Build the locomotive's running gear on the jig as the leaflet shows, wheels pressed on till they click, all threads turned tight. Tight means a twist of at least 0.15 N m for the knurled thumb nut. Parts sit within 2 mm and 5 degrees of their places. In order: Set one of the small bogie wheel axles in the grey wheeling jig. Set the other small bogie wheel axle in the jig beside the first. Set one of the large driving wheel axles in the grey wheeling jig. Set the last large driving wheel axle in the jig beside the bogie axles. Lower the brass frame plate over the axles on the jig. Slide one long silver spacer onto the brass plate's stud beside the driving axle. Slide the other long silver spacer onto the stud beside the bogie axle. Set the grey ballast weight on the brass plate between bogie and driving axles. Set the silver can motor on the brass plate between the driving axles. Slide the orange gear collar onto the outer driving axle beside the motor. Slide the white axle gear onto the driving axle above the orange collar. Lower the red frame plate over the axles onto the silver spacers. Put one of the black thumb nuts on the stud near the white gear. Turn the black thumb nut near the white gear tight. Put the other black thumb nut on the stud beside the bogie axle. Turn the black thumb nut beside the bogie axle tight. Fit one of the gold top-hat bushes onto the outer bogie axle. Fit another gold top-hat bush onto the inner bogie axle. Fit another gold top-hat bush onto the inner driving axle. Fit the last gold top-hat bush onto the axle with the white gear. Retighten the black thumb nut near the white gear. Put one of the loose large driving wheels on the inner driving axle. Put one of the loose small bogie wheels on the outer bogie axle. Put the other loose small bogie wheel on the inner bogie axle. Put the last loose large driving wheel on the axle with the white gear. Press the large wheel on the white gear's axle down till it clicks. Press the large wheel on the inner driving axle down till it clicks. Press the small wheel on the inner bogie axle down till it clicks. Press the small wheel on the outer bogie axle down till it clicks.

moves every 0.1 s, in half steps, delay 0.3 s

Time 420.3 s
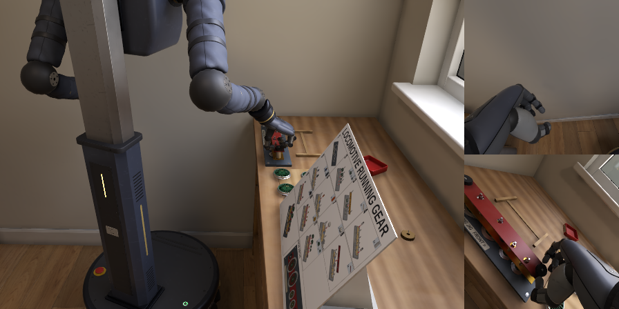C529 R544649532500600499596500529015t517526606i518567608m507543574r490540566l478539559e494570455 L374664604500600500539500408010t515471624i515436626m506456574r490460566l478461559e371581509

Rt500503498i501493497m500500499r500500499l500500499
R500500500t501509496i503487494m500500497r500500497l501500497
Rt501513493i503484491
Rt501514494i503485492m500500497r500500497l501501497
R500500500500502498500t501515493m500500497r500500497
R500500500502514498500m500500497l500500498
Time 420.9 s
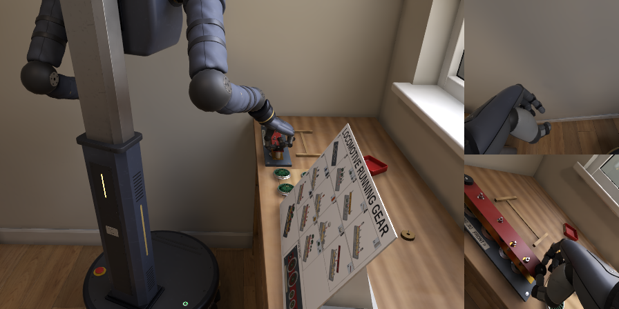C529 R544649532500600499596500529010t518529606i518563607m507543573r490540565l479539558e493570455 L374664604500600500539500408010t515471624i515436626m506456574r490460566l478461559e371581509

R500500502502528500500t501516492i502483490m500500497r500500497l500500498
R500500502500536500500m500500497l500501498e464536528
R498500502500536500500m500500497r500501497l500501498
R498500500500536500500t504515492m500500497l500501498
R498500500500536500500e482532530
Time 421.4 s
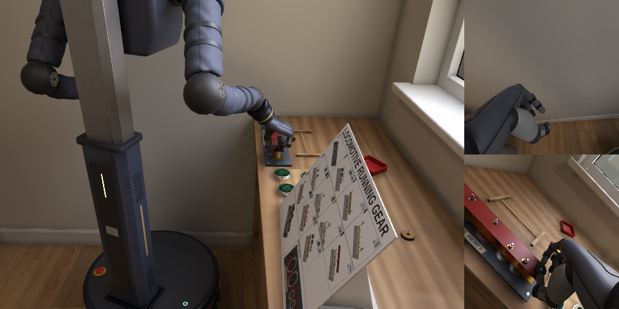C529 R544649532500600500598500518009t517530606i520564608m507543568r491540560l479539554e489573457 L374664604500600500539500408010t515471624i515436626m506456574r490460566l478461559e371581509

R500500500498536500500t506515492m500501498r499501499l500501499e504526526
R500500500498534500500e512520522
R500500500500522500500
Rt507515492m500501500r500501499
hold
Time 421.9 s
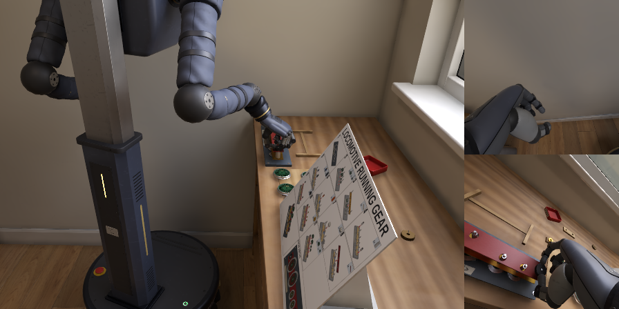C529 R544649532500600500599500484008t514531606i522563608m507544563r490541557l478541552e483582465 L374664604500600500539500408010t515471624i515436626m506456574r490460566l478461559e371581509

hold
hold
R502500500
R504500500t508515491r500501499
hold
hold
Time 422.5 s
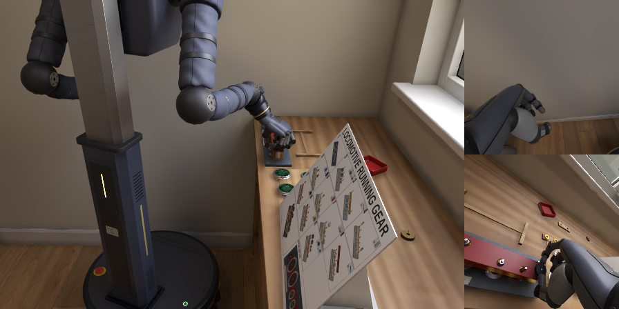C529 R544649532500600500597500475008t514531606i522563608m507545563r490542556l478542551e484583467 L374664604500600500539500408010t515471624i515436626m506456574r490460566l478461559e371581509

hold
Rt504508497i499490495
Rt499500500i500499500
R502502502t500498500i500501500
R502502500500496500500t500497500i501503500
R502502500500470500500t500495501i500504500
R502502500500442500500t501494501i499506500m500499503r500499502l500499501e552442442
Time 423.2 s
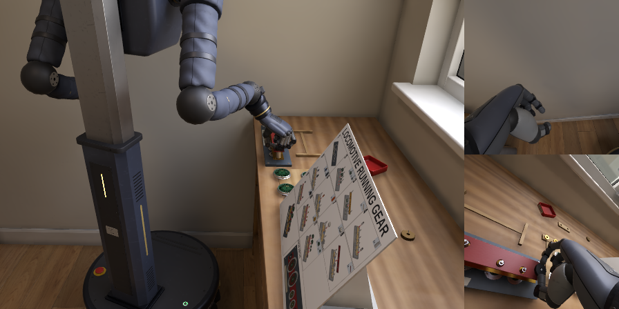C529 R544648532500600500597500475009t514530606i521563608m507545563r490543556l478542551e484583467 L374664604500600500539500408010t515471624i515436626m506456574r490460566l478461559e371581509

R500500500500430500500t501496500i497504500m500498507r500498506l500499504
R500500500500432502500t502499499m500498507r500499504l500499503
R500500500500458502500i498500499m500500506r500497504l501499505
Rt501500500i498500500m500500504r500498504
Ri498500500m499500503l501499504
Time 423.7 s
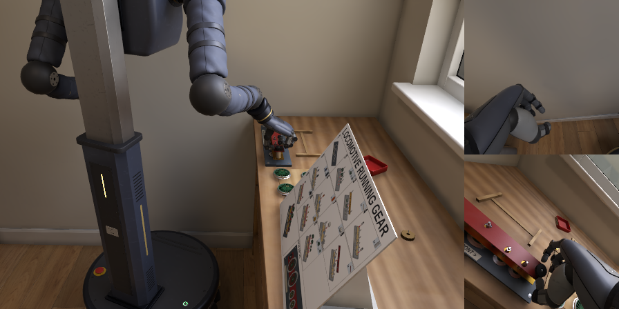C529 R545649532500600500599500517018t515524607i520570608m507543568r490541560l478541554e493573458 L374664604500600500539500408010t515471624i515436626m506456574r490460566l478461559e371581509

R498498500l500500502
Rt501504500i500496500m500500501r500501502l500500502
R500500498502500498500t501505500i501495500r500501502
R498498498i501495500
Ri500495500
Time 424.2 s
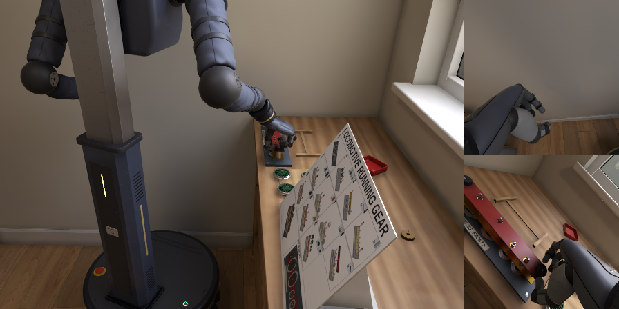C529 R544649532500600500596500529017t516524607i517570608m506543574r490539564l479539559e499568454 L374664604500600500539500408010t515471624i515436626m506456574r490460566l478461559e371581509

Rt500502500i499500500
Rt500499500i500499500
Rt500504497i501492496m500500499r500500499l500500499
Rt501512494i503485492m500500497r500500497l500500497
Rt502516492i504483490m500500497l501500497
Rt502517492m500500497r500500497
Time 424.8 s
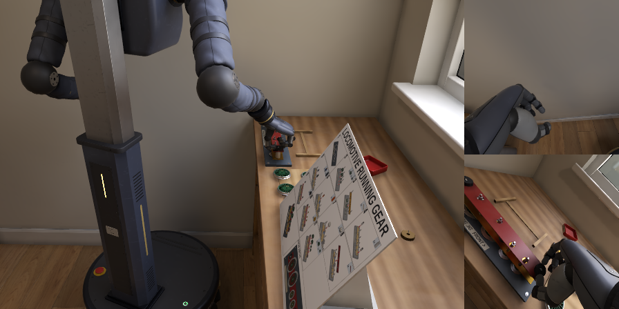C529 R544648532501600500596499529010t517528607i517565608m506543574r490540566l479539560e498567454 L374664604500600500539500408010t515471624i515436626m506456574r490460566l478461559e371581509

R500500500500502500500t502519491i504481489m500500497r500500497l501501498
R500500500500514500500m500500497l500500498e490514508
R498502500500530500500m500500497r500500497l500500498
R498502500500536500500m500500497l500500498
R500502500500536500500t504518491m500500497r500501497l500501498
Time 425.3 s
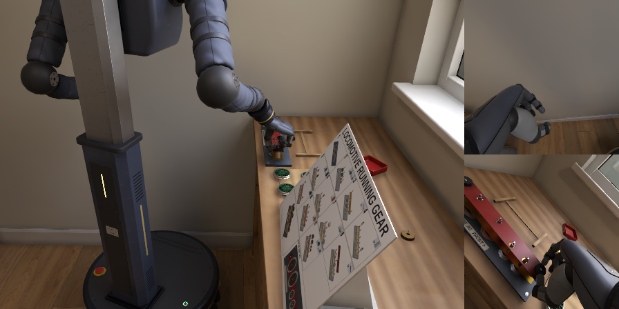C529 R544648532500600500596499527009t517529606i518563608m507543569r490540561l479540556e498567454 L374664604500600500539500408010t515471624i515436626m506456574r490460566l478461559e371581509

R500502498500538500500e466538530
R500502498500538500500m500501498l500501498
R500502498500538500500r499501498
R500502500500534500500
R500502500498522500500
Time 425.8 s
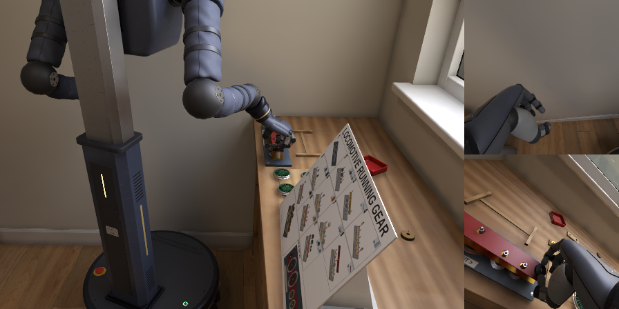C529 R544648532500600501600500494009t514530606i518563608m507543565r491541558l479541553e489577460 L374664604500600500539500408010t515471624i515436626m506456574r490460566l478461559e371581509

Rt507518490m500501499r500502499l500501499
R500502500500502500500
hold
Rt506514493i502486493
Rt502505498i501495498
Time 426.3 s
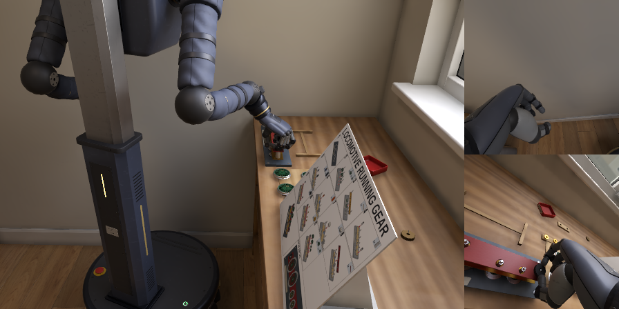C529 R544648532500600500597500475009t513530607i518563608m506545563r490543556l478542551e483583467 L374664604500600500539500408010t515471624i515436626m506456574r490460566l478461559e371581509

R502502502t500499500i501501500r500499500
Rt499497500i500502500
Rt499496501i499504500
Rt499495501i499505500
Rt502496500i499505500m500499505r500498503l500500503
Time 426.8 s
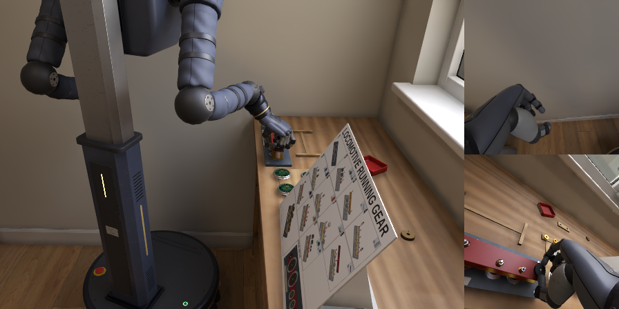C529 R544648532500600500597500474009t513530607i518563608m506545563r490543556l478542551e483583467 L374664604500600500539500408010t515471624i515436626m506456574r490460566l478461559e371581509

R500500500t503498499m500498507r500499506l501498505
Rt504499499m500498508r500499505l501497506
Rm500500506l500499503
Rr500500502l500500502
Rm500501502r500500502l500500502
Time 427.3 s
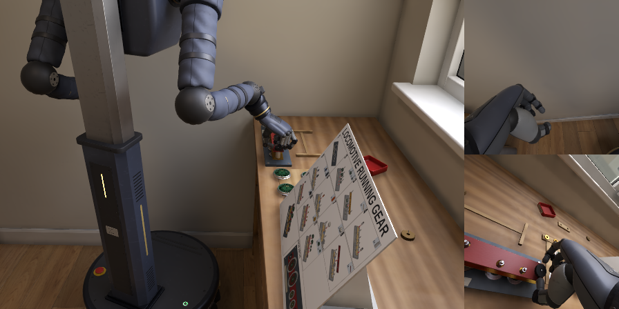C529 R544648532501600500597500474018t515524607i517570608m506543569r490541560l478541555e483584467 L374664604500600500539500408010t515471624i515436626m506456574r490460566l478461559e371581509

R500500500500496500500r500500502
R500500500500470500500r500500502
R502500500500442500500r500500502l500500501e554440440
R502500498500428500500r500500502
R500500500500432500500l501499501
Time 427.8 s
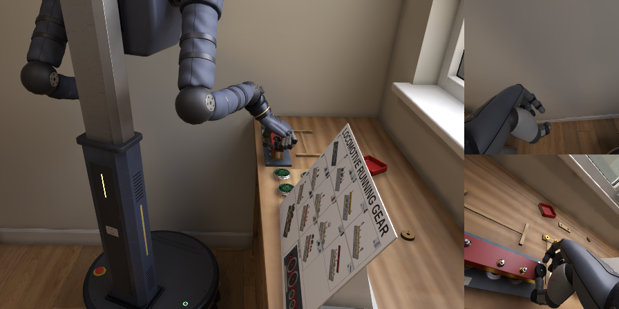C529 R544649532500600501598500478018t517523606i517570608m506544574r490540564l478540558e483583467 L374664604500600500539500408010t515471624i515436626m506456574r490460566l478461559e371581509

R498500500500458500500
hold
hold
hold
R502500500t501504500i501495500
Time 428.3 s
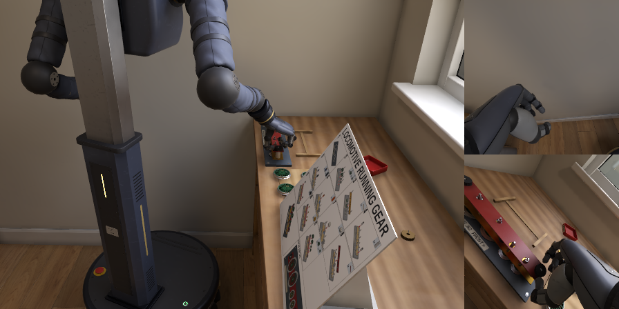C529 R544649532501600500596499529018t517523606i517570608m506544574r490540566l479539560e498568454 L374664604500600500539500408010t515471624i515436626m506456574r490460566l478461559e371581509

R502502500500500502500t501505500
Ri501495500
Ri500495500
R500498502t500502500i500495500
Rt500500499i500497498
